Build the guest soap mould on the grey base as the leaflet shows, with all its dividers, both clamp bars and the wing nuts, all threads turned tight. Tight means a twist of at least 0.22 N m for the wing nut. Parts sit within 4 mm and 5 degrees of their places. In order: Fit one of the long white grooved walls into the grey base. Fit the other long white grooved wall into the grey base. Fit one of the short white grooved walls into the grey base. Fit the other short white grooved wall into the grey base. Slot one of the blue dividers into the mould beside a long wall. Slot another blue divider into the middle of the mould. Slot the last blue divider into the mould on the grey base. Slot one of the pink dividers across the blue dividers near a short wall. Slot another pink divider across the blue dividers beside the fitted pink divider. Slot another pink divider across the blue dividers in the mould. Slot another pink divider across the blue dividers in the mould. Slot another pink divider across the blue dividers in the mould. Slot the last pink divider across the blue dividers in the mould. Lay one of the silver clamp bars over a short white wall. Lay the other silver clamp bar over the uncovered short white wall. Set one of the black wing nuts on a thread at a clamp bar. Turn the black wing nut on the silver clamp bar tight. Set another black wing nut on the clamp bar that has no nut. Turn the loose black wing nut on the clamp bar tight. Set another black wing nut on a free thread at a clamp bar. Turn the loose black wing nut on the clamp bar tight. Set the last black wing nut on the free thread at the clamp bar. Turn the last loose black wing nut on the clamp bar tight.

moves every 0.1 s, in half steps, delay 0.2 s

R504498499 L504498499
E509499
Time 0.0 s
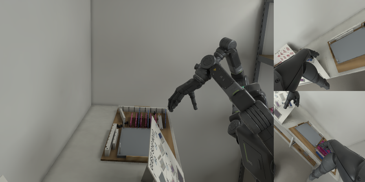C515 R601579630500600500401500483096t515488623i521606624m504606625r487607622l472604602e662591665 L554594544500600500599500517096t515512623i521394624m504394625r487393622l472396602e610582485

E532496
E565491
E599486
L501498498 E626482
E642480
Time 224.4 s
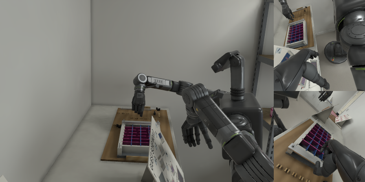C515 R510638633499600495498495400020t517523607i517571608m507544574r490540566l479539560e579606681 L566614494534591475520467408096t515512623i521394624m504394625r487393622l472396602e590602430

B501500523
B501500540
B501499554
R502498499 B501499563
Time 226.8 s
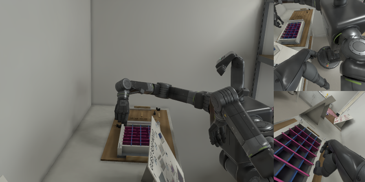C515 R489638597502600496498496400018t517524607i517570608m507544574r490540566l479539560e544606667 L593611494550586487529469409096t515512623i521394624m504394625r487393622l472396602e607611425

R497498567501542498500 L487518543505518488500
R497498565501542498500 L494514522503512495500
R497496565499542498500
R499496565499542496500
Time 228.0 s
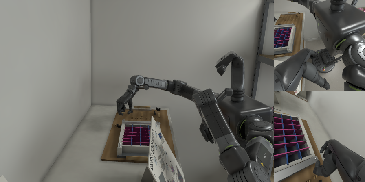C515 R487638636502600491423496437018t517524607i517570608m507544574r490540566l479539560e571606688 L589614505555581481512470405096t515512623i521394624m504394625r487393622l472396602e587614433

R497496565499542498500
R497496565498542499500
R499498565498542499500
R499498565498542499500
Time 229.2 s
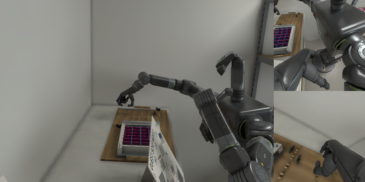C515 R485638675495599486402497517018t517524607i517570608m507544574r490540566l479539560e587607694 L589614505555581481512470405096t515512623i521394624m504394625r487393622l472396602e587614433

R496498563498542501500
R496498563498542501500
R498498563498542501500
R498500563498542501500
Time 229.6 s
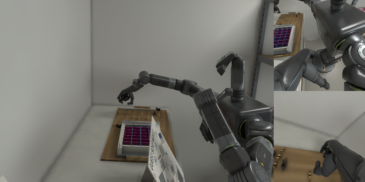C515 R485638689490599486411498545018t517524607i517570608m507544574r490540566l479539560e588607694 L589614505555581481512470405096t515512623i521394624m504394625r487393622l472396602e587614433

R498500563498542501500
R498502563501542502500
R496502563501542502500
R496504563499542502500
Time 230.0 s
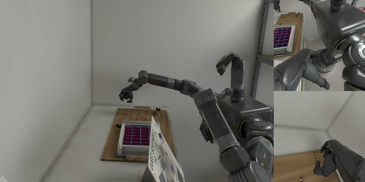C515 R484638701486598487427498568018t517524607i517570608m507544574r490540566l479539560e587607694 L589614505555581481512470405096t515512623i521394624m504394625r487393622l472396602e587614433

R496506561499542502500
R498508561499542502500
R498510561499542502500e476496494
R498512561499542502500e473496491
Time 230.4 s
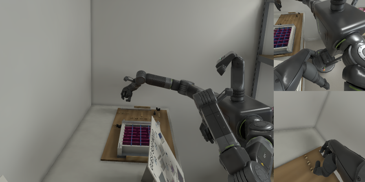C515 R484640714481598491450498586018t517524607i517570608m507544574r490540566l479539560e584607693 L589614505555581481512470405096t515512623i521394624m504394625r487393622l472396602e587614433

R498516561501542502500e468496488
R498524554501542502500e467500486
R498530548501540504500
R500538537501538504500
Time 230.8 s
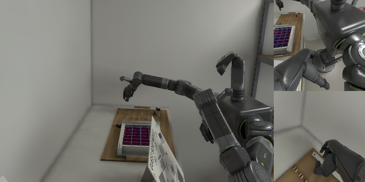C515 R483644728478597496479499598018t517524607i517570608m507544574r490540566l479539560e577607691 L589614505555581481512470405096t515512623i521394624m504394625r487393622l472396602e587614433

R500542523501530502500
R501528510500520500500
hold
hold
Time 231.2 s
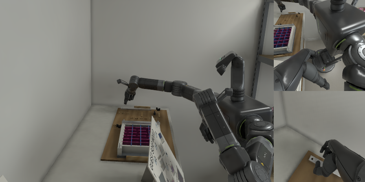C515 R483651734476597501499499600018t517524607i517570608m507544574r490540566l479539560e573608689 L589614505555581481512470405096t515512623i521394624m504394625r487393622l472396602e587614433

hold
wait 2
R500496494 L503500497
hold
hold
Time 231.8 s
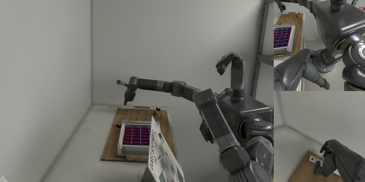C515 R483652734476597501501499600018t517524607i517570608m507544574r490540566l479539560e571608688 L589614505555581481512470405096t515512623i521394624m504394625r487393622l472396602e587614433

L503498497
hold
hold
R501508498
R501522498
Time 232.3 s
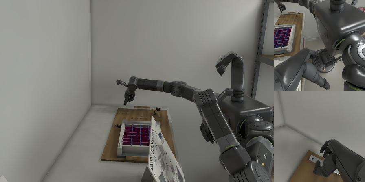C515 R483652733476597501501499600018t517524607i517570608m507544574r490540566l479539560e571608688 L590614505555581481512470405096t515512623i521394624m504394625r487393622l472396602e588614433

R502530499501498502500
R502530499
R504526499
R503524497
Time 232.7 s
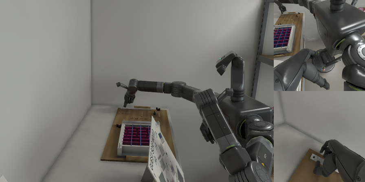C515 R483657734476597501500499600018t517524607i517570608m507544574r490540566l479539560e571609688 L590614505555581481512470405096t515512623i521394624m504394625r487393622l472396602e588614433

R502518499
R502512499t500502500i500497500
R502506499t501504500i501495500
Rt501504500i501495500
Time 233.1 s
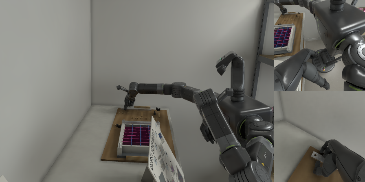C515 R483662734475597501500499600018t517524607i517570608m507544574r490540566l479539560e572610689 L590614505555581481512470405096t515512623i521394624m504394625r487393622l472396602e588614433

Rt500504500i500495500
Ri500495500
Rt499497500i500495500
Rt500499499i500499499
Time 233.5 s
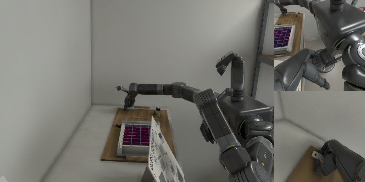C515 R483663734475597501500499600010t517528607i518563608m507544574r490540566l479539560e572610689 L590614505555581481512470405096t515512623i521394624m504394625r487393622l472396602e588614433

Rt501504498i501496498m500500498r500500498l500501498
Rt501509497i501493496m500500497r500500497l501500497
Rt501509497i502492496m500500497r500500497l501501497
Rt501509496i502490495m500500497r500500497l501501497
R501492498m500500497r500500497
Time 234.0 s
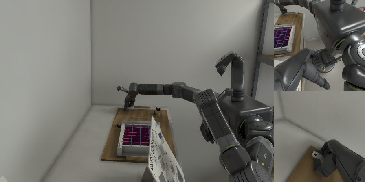C515 R483663734475597501500499600009t518529606i518562608m507544572r490540564l479539558e572610689 L590614505555581481512470405096t515512623i521394624m504394625r487393622l472396602e588614433

R498492499t500509496m500500497r500500497l500500498
R494492500m500500497r500500497l500500498
R487494497
R481496497m500500497r500501497l500501498
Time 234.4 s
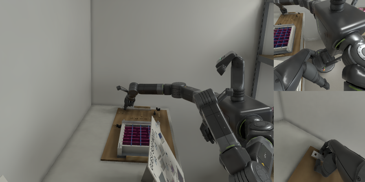C515 R482662734475597501500499600009t518529607i518562608m507544567r490540560l479540554e571610688 L590614505555581481512470405096t515512623i521394624m504394625r487393622l472396602e588614433

R474496497
R473496499
R477496498m500501498r500501499l500501498
R482496496
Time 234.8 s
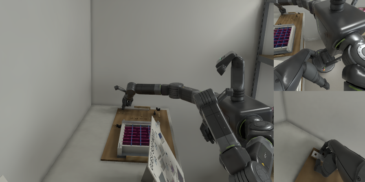C515 R478662734476597501500499600009t518530607i518562608m507544565r490541557l478541552e567611686 L590614505555581481512470405096t515512623i521394624m504394625r487393622l472396602e588614433

R491496496
R498498499r499501499
R502500499t500504498i501494498r500501500
Rt499500500i500499500r500499500
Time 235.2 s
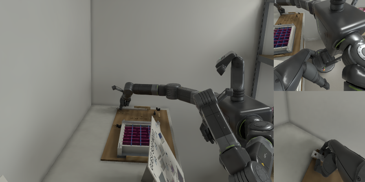C515 R475662733476597501500499600009t518530607i518562608m507545563r490542556l478542551e563611683 L590614505555581481512470405096t515512623i521394624m504394625r487393622l472396602e588614433

Rt500499500i500501500r500499500
Rt500498500i500502500
Rt500497500i500502499
Rt500497500i500503500
Rt499494500i499507499m500499504r500499502l500499501
